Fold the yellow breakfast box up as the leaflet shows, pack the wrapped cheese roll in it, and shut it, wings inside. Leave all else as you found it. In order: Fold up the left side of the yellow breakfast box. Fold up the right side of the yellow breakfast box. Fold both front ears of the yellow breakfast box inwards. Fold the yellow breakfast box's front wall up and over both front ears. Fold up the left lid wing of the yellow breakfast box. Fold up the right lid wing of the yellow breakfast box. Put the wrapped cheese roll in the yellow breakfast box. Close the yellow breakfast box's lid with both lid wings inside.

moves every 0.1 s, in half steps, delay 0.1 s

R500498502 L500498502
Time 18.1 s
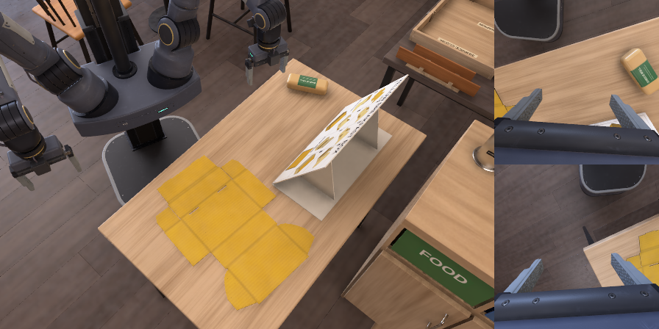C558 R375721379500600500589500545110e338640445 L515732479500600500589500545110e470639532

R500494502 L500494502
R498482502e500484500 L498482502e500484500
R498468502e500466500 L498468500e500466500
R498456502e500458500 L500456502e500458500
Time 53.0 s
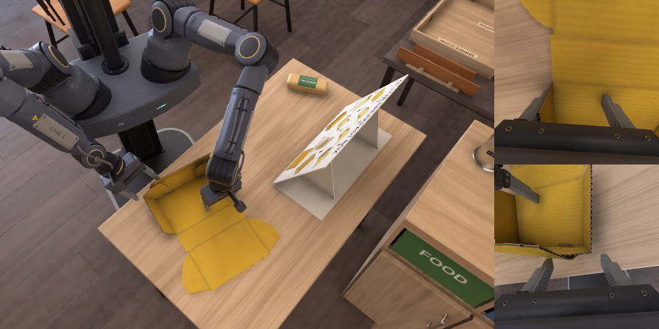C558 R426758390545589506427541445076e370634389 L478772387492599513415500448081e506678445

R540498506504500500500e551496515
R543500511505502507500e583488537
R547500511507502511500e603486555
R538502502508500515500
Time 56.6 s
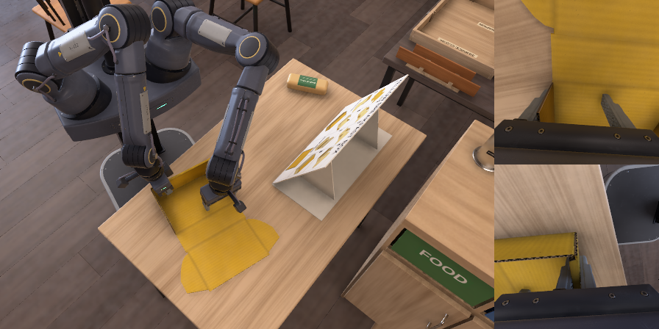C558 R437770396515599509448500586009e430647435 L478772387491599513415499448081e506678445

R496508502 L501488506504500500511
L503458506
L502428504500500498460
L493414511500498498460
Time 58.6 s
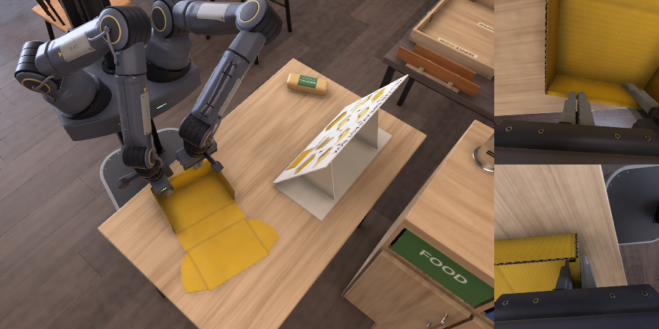C558 R437771396514599509448500585010e430649434 L461757410490598517420502441003e507660454

R498514502500500498524 L498516502
R498506502 L498508502
R496500502 L498498502
R496498502 L498482502
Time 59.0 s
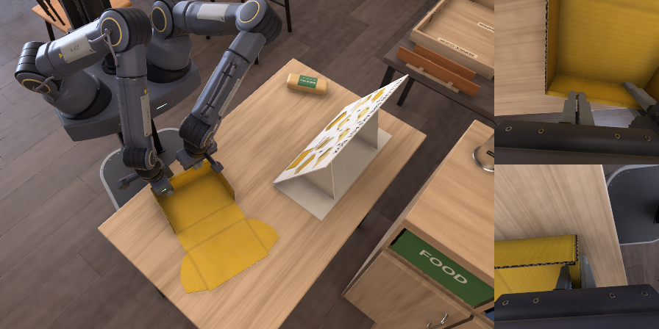C558 R437772396515599509448500585009e430648434 L461757410489598517420502441003e507660454

R498496502 L498468504
L498472502
R498498502500500500500
hold
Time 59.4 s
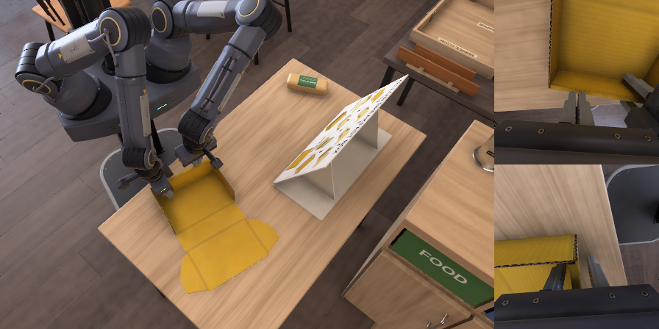C558 R437772396515599509448500586034e430648434 L461752410489598517420502441003e506657456

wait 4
L498500502
L498502502
hold
R498502500
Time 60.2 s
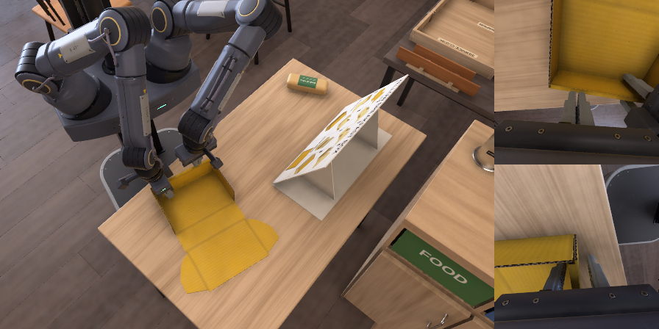C558 R437772396515599509448500586034e430648434 L461752410489598517420502441003e506657456

hold
R498500502
R498492502 L502498498500500500518
R498464502 L518490482e506512501
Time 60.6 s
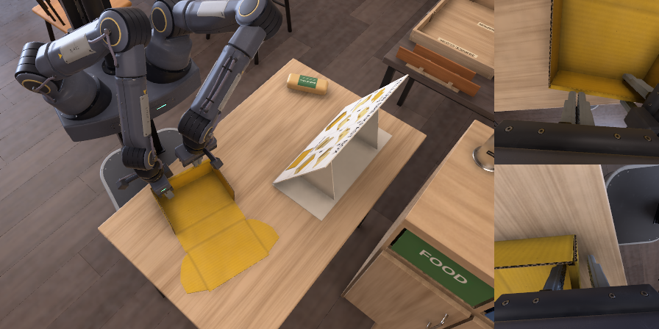C558 R437771396515599509448500586034e430648434 L461752410489598517420502441003e506657456

R498430500 L536484466498502500540
R500408498500498500500 L557486458492504497500
R505404490500490500500 L573490453488504497540
R522434464496468502500 L583494454484506496540
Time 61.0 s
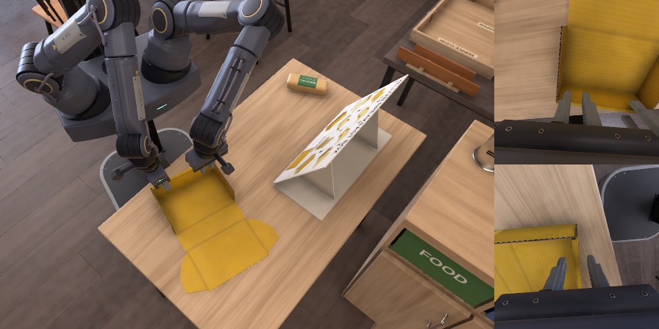C558 R438753395515598509445501584034e423637442 L473750401491599512418500442031e509659458

R539470434494446503506 L587498453483506494539
R551498415492432503500 L585500453483506494500
R556510405492424501500 L580502450483506494500
R559514402490418501500 L570506441488504497500e507536487
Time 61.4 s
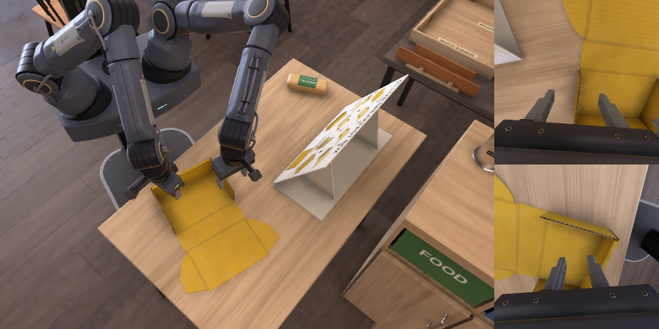C558 R449750378508599509412503548034e426643431 L492750390494600500415495447070e512662461

R557514401490418501510 L560510430494502497500e498548466
R559514402490420501500 L552514425e484554446
R559514402490420501500 L548516421498500498500
R553512411490428501500 L542514428
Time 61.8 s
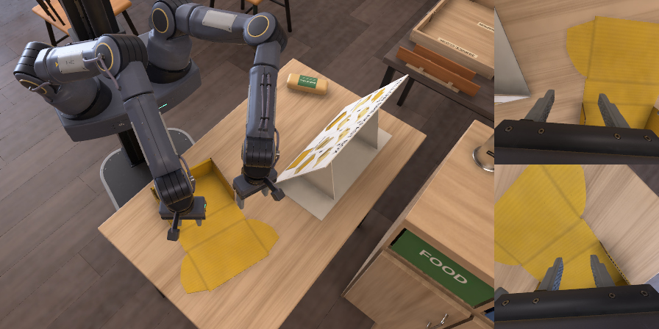C558 R462754356501600505401502487044e429658415 L505753373495600497415495448070e509673450

R546510422492436499500e500584440 L537510437
R536508439494452499500e497578455 L527508453
R527506457494464499500e494562461 L518506464
R514502479496480500500e494536477 L508502483
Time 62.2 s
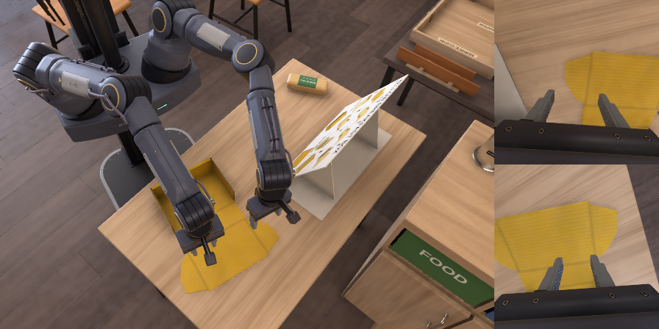C558 R470756341499600500413500450044e428674404 L512755362495600497415495448070e501682440

hold
hold
hold
hold
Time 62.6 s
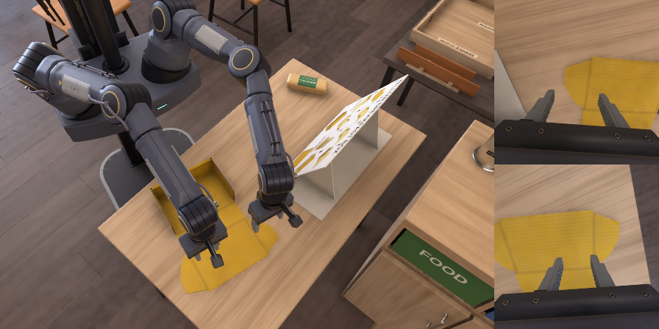C558 R471756341499600500415499448044e428675403 L512755361496600497415495448070e500683439

hold
hold
hold
L498496502
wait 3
R496534500500500498500 L494536499
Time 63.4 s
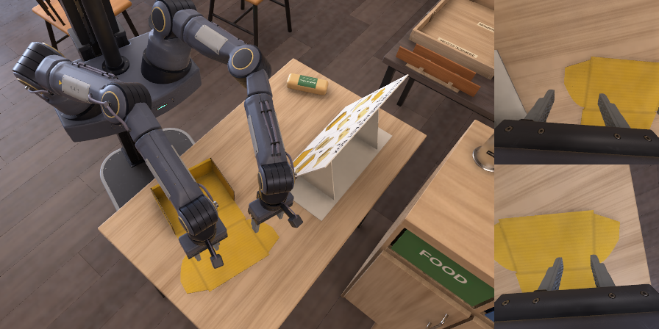C558 R471756341499600500415499448044e428675403 L512755361496600497415495448070e500682439

R496568500 L490572499
R494572501 L492574497
R498550502 L496554500500500500500
R498534502 L494538501
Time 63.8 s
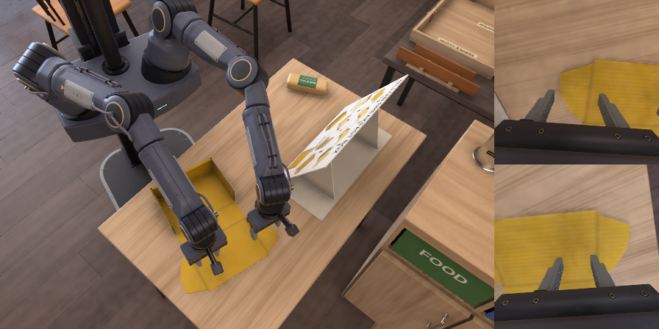C558 R471770340500600500415500448044e428683401 L511770360495600497415495448070e498691437

R498522502 L494524499
R498518504 L490512497
R498514502 L486504495
L481504492
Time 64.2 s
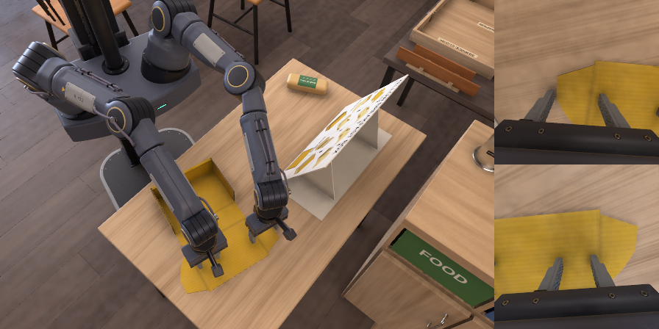C558 R471772340500600500415500448044e428686401 L510773360496600498415496448071e497693435

L479504490
L481502492
hold
L483496494
L483490494
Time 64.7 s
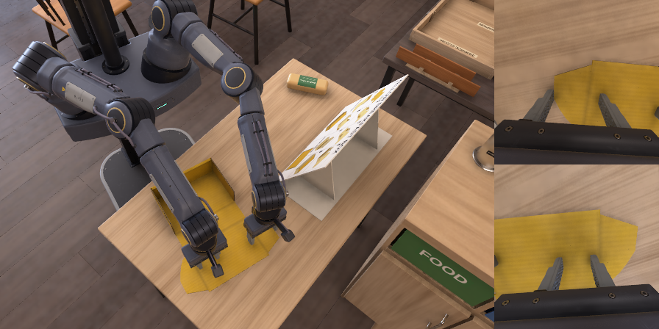C558 R470772340500600500415500448044e428686400 L510773359497600498415496447073e495694435

L483484494
R500514504 L483480494
L481476494
L483476494
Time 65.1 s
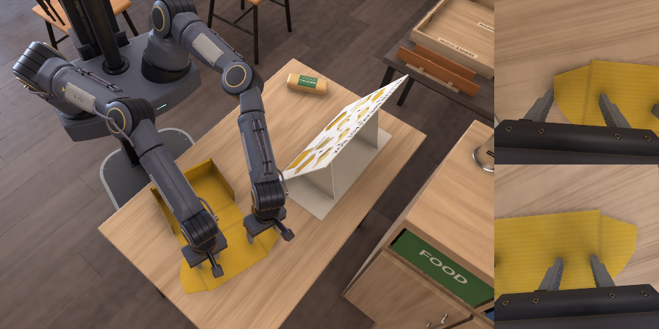C558 R470772340500600500415500448044e428686400 L509770359497600498415496447073e496691435

L496486502
L509500511
L513518511
L509530507
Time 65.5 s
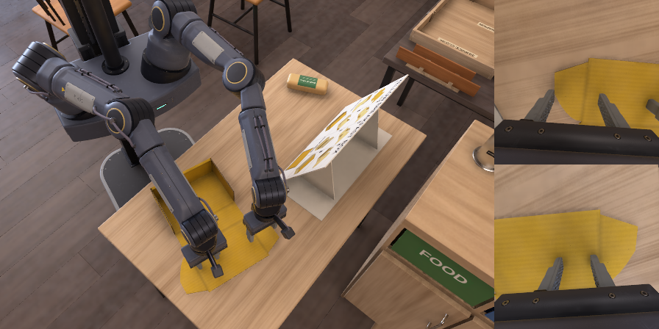C558 R470772340500600500415500448044e428686400 L510769360496600497415495448070e498691436

L494522497
L485508492
L481500492
L485498494
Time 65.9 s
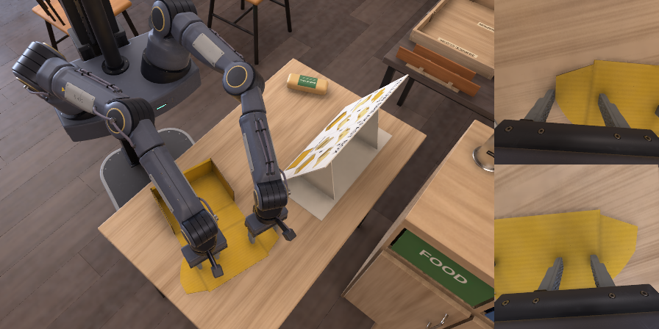C558 R470772340500600500415500448044e428686400 L510773360496600497415495448071e496693435

L486490495
L486480495
L485472494498502504500
L481468492495502506486e508490505
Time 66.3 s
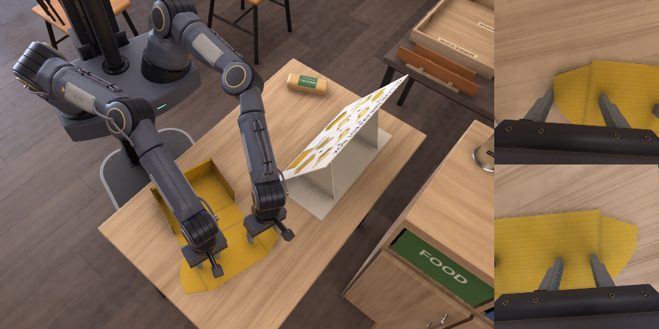C558 R470772340500600500415500448044e428686400 L509770359496600498415496448072e496691435

L481466492493500509500
L481466492493500513472
L473472487492502515500
L467480485490502515479
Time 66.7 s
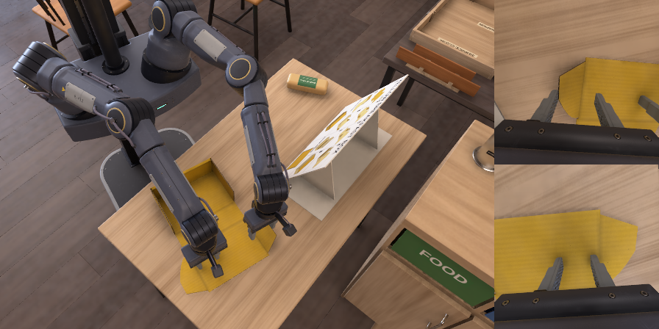C558 R470772340500600500415500448044e428686400 L508763358491599494416489448046e499689437

L471488485490500515500
L473492485493500513500
L471498485493500511500
L471502485493500509500
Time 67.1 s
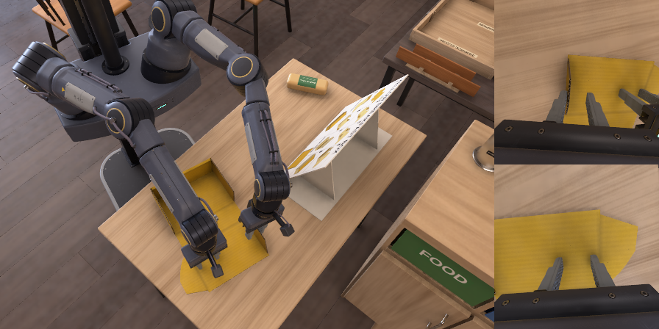C558 R470772340500600500415500448044e428686400 L502761355481598489417478449030e499689437

L479502490
L485502492
hold
L498500502
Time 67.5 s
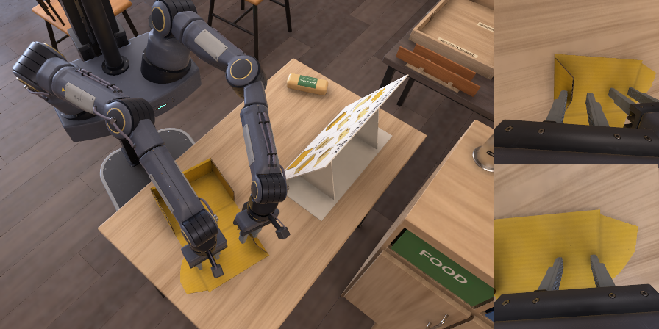C558 R470772340500600500415500448044e428686400 L498762353478597486418474450030e498690437

L505498507502500498500
L513494509505500494514
L517488512507500487500
L517482512510500483500
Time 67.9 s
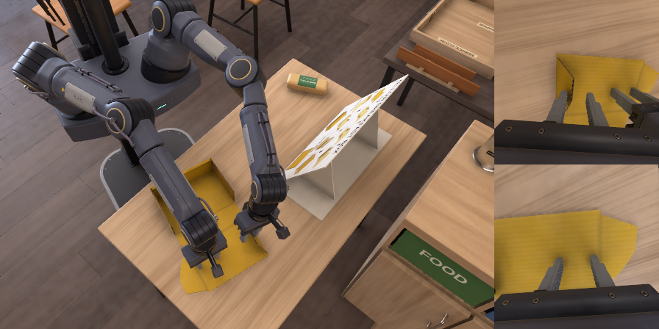C558 R470772340500600500415500448044e428686400 L501761354483598490416480449030e498688436

L505474509507500487500
R498508504500500500513 L492470503505500492500
R492474497502500498500 L478478502507500491500
R483438488502500498526 L472488503507500487500
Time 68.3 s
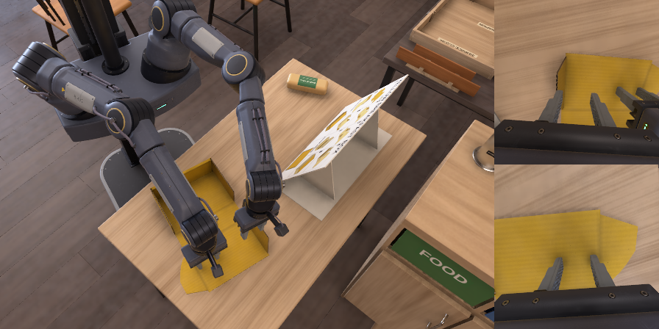C558 R470772340500600500415500448044e428685400 L500756355490599494415489448044e495684435

R463422468500500496500 L472494503507500487500
R448434454503500494500 L477500506507500489500
R449454452505500494500
R462472464502500496500 L496500502
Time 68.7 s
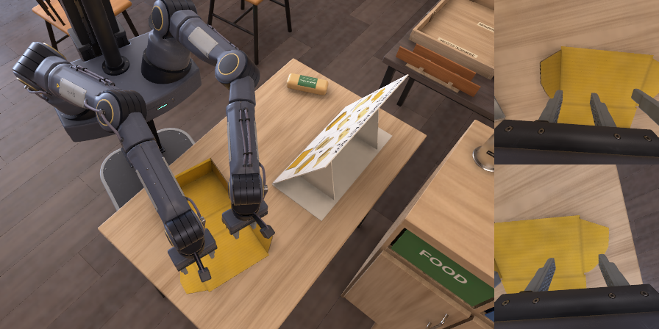C558 R462758332504600502415504448070e423675396 L495755355499600500415499448044e492681433

R478484482 L500500504500500498500
hold
R498498502
R498500502
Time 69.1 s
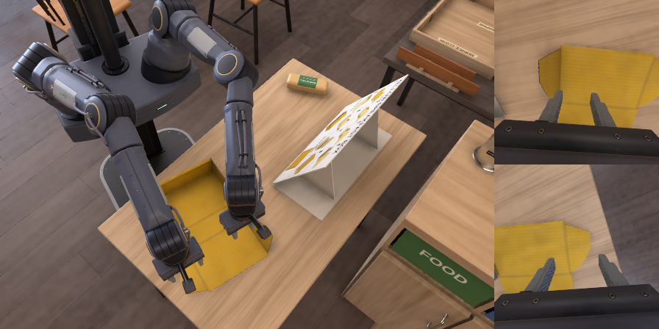C558 R458755328505600503415506448070e421675394 L495756356500600500415500448044e492681433

R498506502 L498504502
R498536502 L496536500500500502500
R500568502 L496566498
R500572502 L498568500
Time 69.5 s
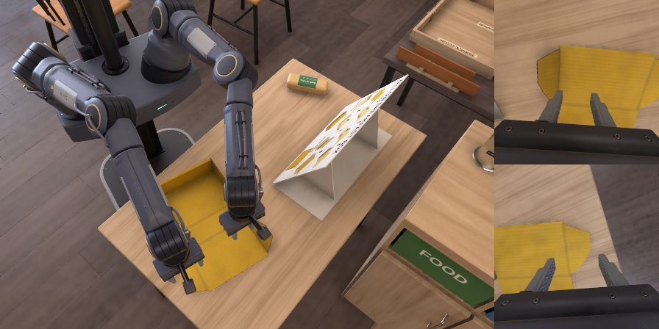C558 R458763328504600503415505448070e421680393 L495764355499600500415500448044e491686431

R502556504 L500550502
R502540504 L500536504
R504524504 L498524502
R505512507 L500518502
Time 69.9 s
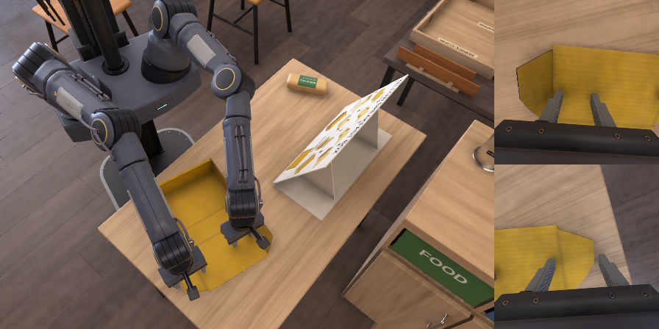C558 R459772328504600503415505448070e421687392 L495772355499600500415500448044e489691430

R509506511 L498514502
R515504514 L498516502
R517504514
R513504509
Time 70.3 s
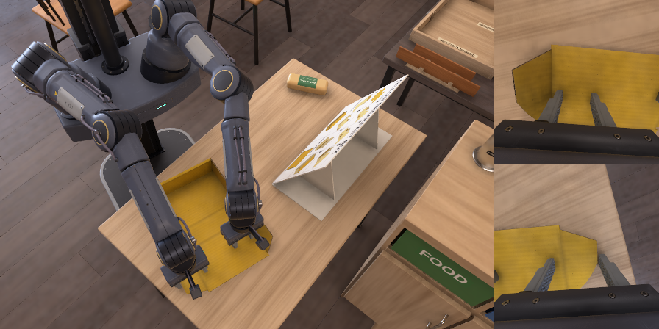C558 R460773329503600502415504448071e422688392 L495772355500600500415500448044e489692430

R513502509
R511498509
R511492509
R513484509
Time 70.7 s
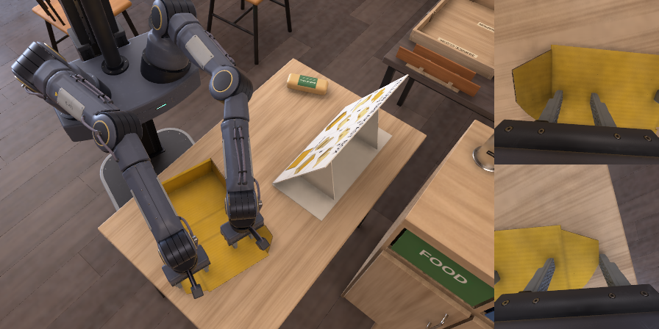C558 R460773329503600502414504449072e422688392 L495772355500600500415500448044e489692430

R513478511
R513474511
R511474511
R498486502
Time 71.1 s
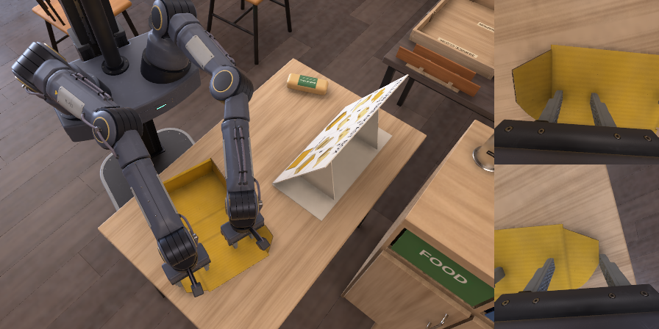C558 R461769330503600502414504448071e422684393 L495772355500600500415500448044e489692430

R485500494
R479518490
R490530495
R506524505
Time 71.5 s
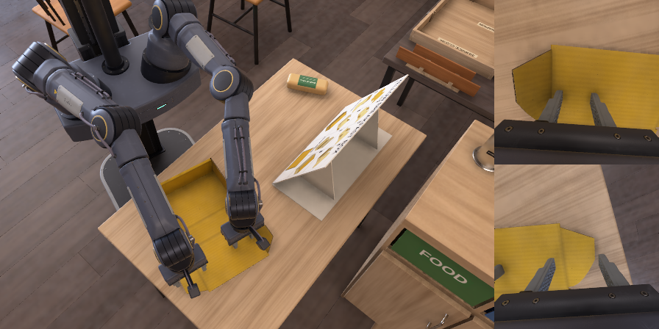C558 R459772328505600503415505448070e421686392 L495772355500600500415500448044e489692430

R515508510
R515500510
R511500509
R509492507
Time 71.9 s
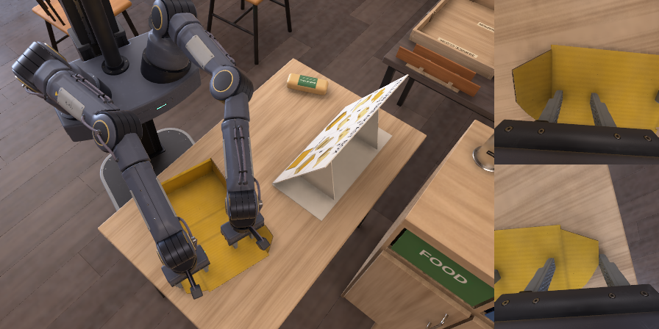C558 R460773329504600502414505448071e422688392 L495772355500600500415500448044e489692430

R509480507
R511470509502498496500
R513466511503498494487
R515466512505500490500
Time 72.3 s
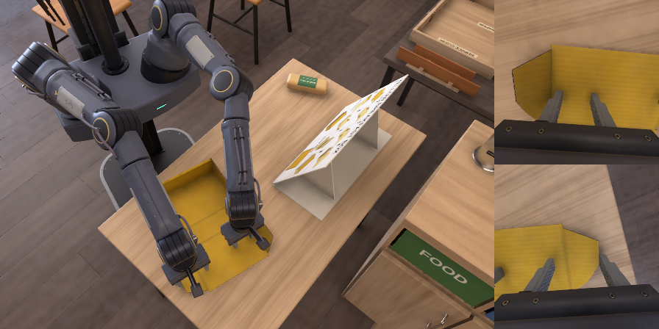C558 R461768330505600503415506448071e422684393 L495772355500600500415500448044e489692430

R515466512507500487473
R519470514509500487500
R528478521509498487472e489486491
R526488519507498487500
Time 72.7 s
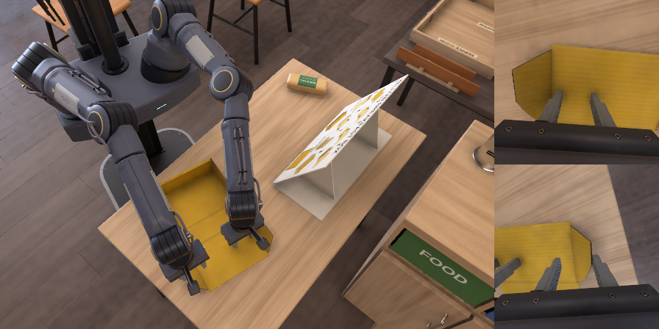C558 R464762332513599508416515449031e420679392 L495772355500600500415500448044e489692430

R524492517507500487500
R526496517507500489500
R526502517507500491500
R521504514
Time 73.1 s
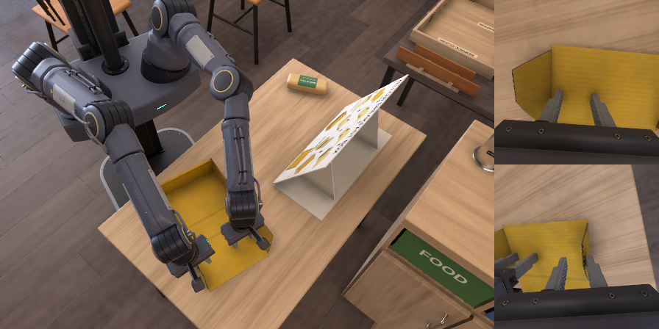C558 R469761335520597513417524449030e420679391 L495772355500600500415500448044e489692430

R511504509500500496500
hold
R500500502500500500500
R492498495495500510500
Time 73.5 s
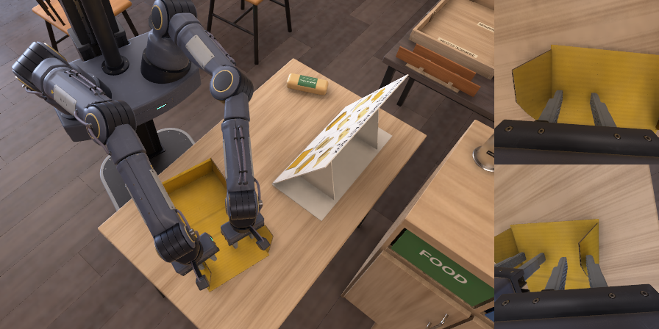C558 R471762336522597513418526450030e420679392 L495772355500600500415500448044e489692430

R481504490488500519496
R471530485483500528500
R466554482481500530470 L496512504
R475540485488500519500 L491492511498500500500e523490514
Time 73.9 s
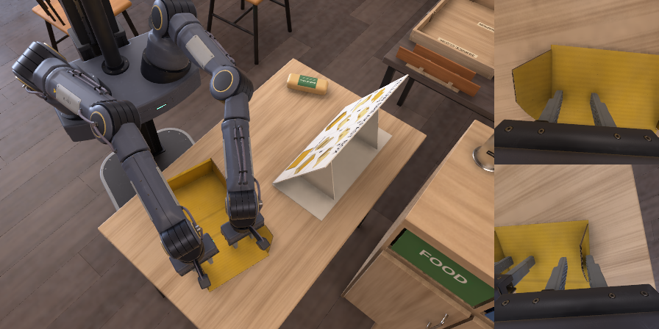C558 R467766333506600504415507448026e423685395 L495772355500600500415500448044e489692430

R487514493 L482474522496500498500
L472470541492500495500
L462480558490500495500
L454490572488500495500
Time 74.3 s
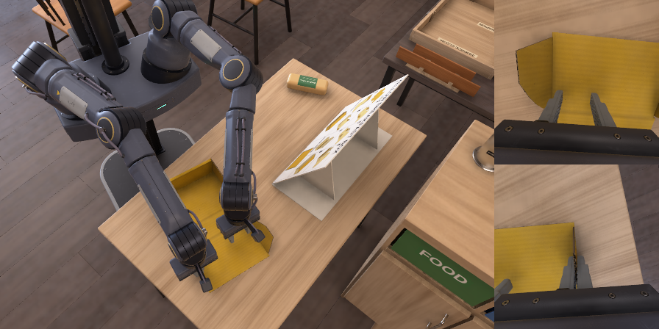C558 R464770331500600500415501448002e423686394 L489768363503600495415500448044e499680438

L445494585489500493500
L438498594487500493500e518432542
L436500598485500492500e506438535
L440498594487500493500e494446521
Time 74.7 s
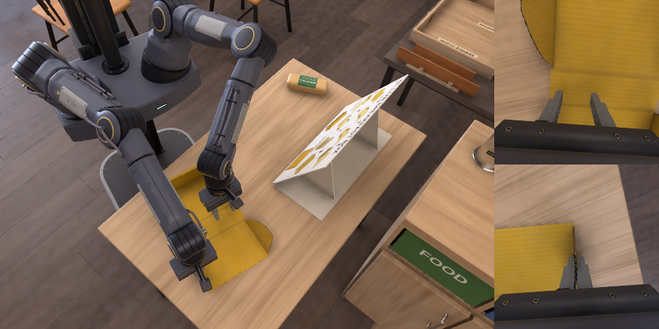C558 R464770332500600500415501448002e423687394 L477768383509598484415499448044e504665448

L445498581489500493500e487456511
R496500502 L458504560492500495500
L479516530
L495524508500500498500
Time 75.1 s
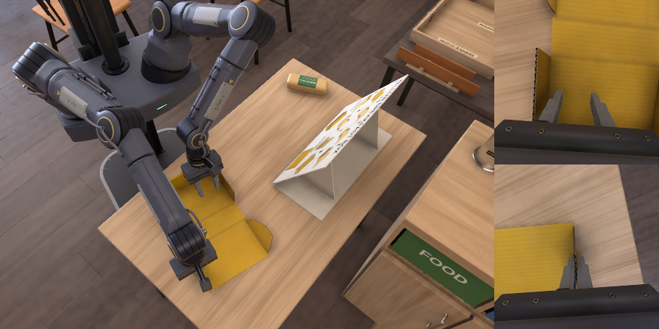C558 R464770332501600500415501448002e423686394 L468769396513597477415499448044e501658449

L500526500
L500522500
hold
hold
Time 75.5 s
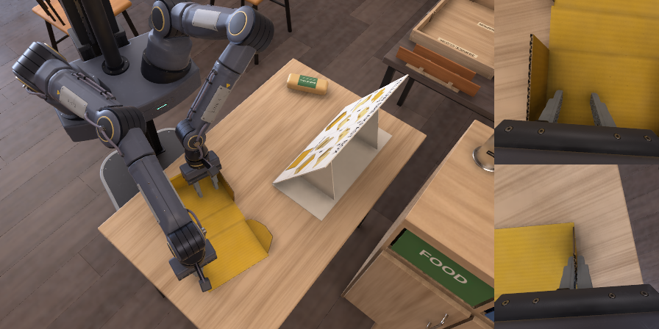C558 R464770332501600500415501448002e423686394 L469772396514596477415500448044e501660447

R500484502488500495500 L500514500
R497468506477500486500
R495454510468500481500
R493448513464500478500
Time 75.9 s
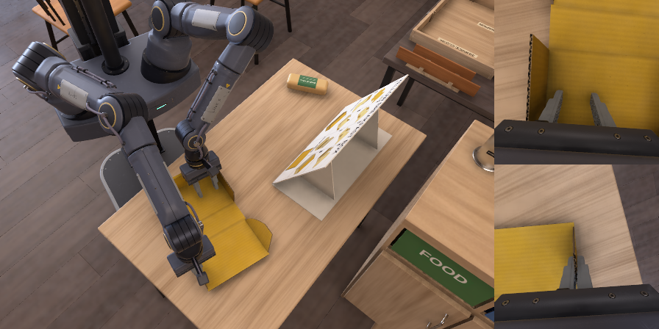C558 R464766332508599488415501448002e428671405 L469772396513597478415500448044e501660447

R488444519460500476500
R485442527459500474500
R481444530459500474500
R477458530468500481500
